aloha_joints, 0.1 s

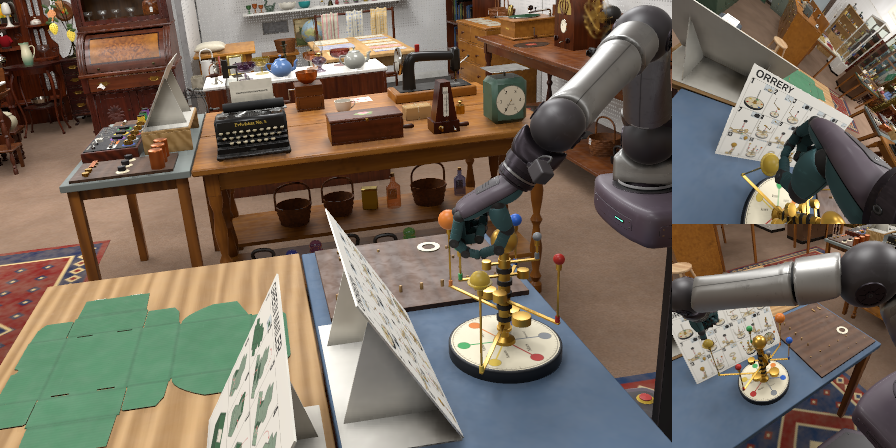R joints -58 45 -13 59 -27 63 75, 541 444 270, 0 0 -100, 96 -26 0, 0, tips 17 39 106, 19 51 108, 6 44 69, -10 41 61, -22 40 55. Torso joints 668. Base. Camera 773 1422 736, -1 -93 -36, -99 5 -9
[-1.008, 0.777, -0.223, 1.032, -0.476, 1.093, 1.307, 0.00, 0.017, 0.039, 0.106, 0.019, 0.051, 0.108, 0.006, 0.044, 0.069, -0.010, 0.041, 0.061, -0.022, 0.040, 0.055, 0.668, 0.000, 0.000, 0.000]

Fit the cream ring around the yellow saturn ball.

[-1.004, 0.757, -0.222, 1.059, -0.478, 1.076, 1.294, 0.00, 0.017, 0.039, 0.107, 0.019, 0.053, 0.109, 0.006, 0.044, 0.069, -0.010, 0.041, 0.061, -0.021, 0.040, 0.055, 0.668, 0.000, 0.000, -0.001]
